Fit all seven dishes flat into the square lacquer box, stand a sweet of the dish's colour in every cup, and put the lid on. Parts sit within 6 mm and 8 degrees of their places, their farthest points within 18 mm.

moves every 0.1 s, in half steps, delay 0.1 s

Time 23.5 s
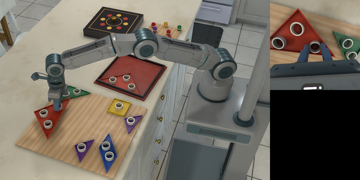C544 R421761494489599500505500600032e512685511

R595484559500506500500
R604494564500508500500
R609500567499508497500
R608502569499506497500
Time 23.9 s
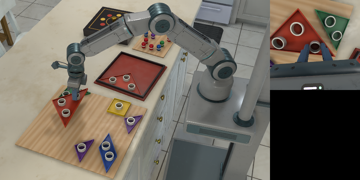C544 R442759508489599501510500600032e528663518

R606502568501506498500
R609502567501506498500
R609500567501506498500
R608500569498506499500
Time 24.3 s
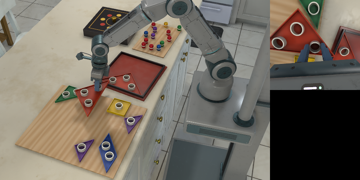C544 R465759523489599502514500599032e544650524

R606500568498506499500
R607502566501506498500
R605502565501506498500
R606500568501508498500
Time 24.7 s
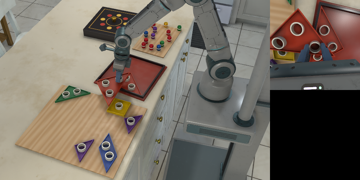C544 R485759535489599502518500598032e556644528

R605500570501508498500
R604500567500506500500
R604500564500506500500
R599502561501506498500
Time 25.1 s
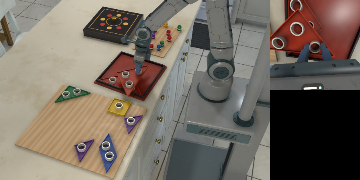C544 R508759550489599502523500597032e572638532

R576514548501504498500
R550524533500504500500
R524524518
R509516508
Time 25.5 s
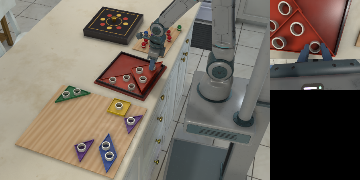C544 R523763560489599502526500596032e580637533

R502508501
hold
hold
hold
R498504499
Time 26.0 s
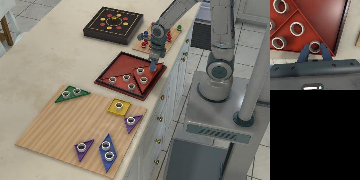C544 R523764560490599503526500597032e579637533

R498510499498498499500
R498514499
R500514500500500500500
R500514500
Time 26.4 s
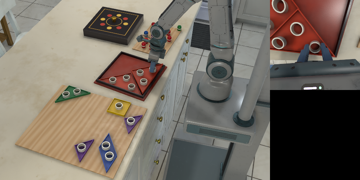C544 R522767560490599502525501597032e577637534

R500512500
R500512500
R501510498
R500506496
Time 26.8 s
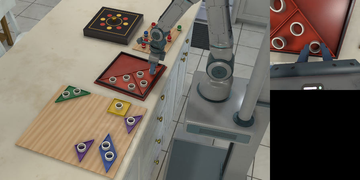C544 R523770559490599502525500597032e573638535

R499504497
hold
hold
hold
R500500500500500500510
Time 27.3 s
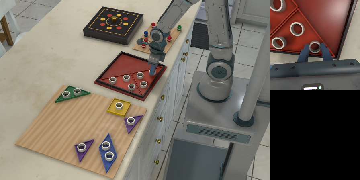C544 R523770559490599502525500597032e573638535

R500500500500500500509
hold
hold
R500494500
R500486500
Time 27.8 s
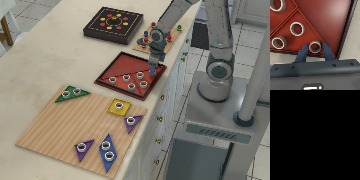C544 R523770559490599502525500597041e573638535

R487472495500500500505
R467458485
R438462476499502497500
R410478464
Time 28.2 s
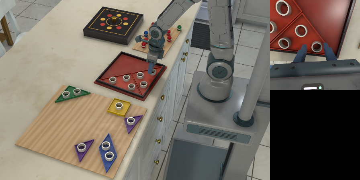C544 R519765558490599502525500597046e576637533

R389492457499502497500
R382498453499502497500
R380500452498502496500
R379500453
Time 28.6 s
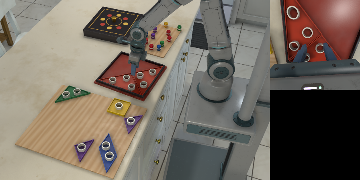C544 R494762548493600502528500596046e558643532

R379500453499502497500
R379498453499502497500e414546476
R379498453
R377500452498502499500
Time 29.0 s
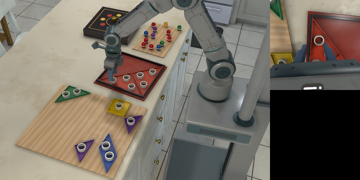C544 R471762539496600501529500596046e544650529

R379500453497502498500
R377500452499502497500
R379498453499502497500
R383498455
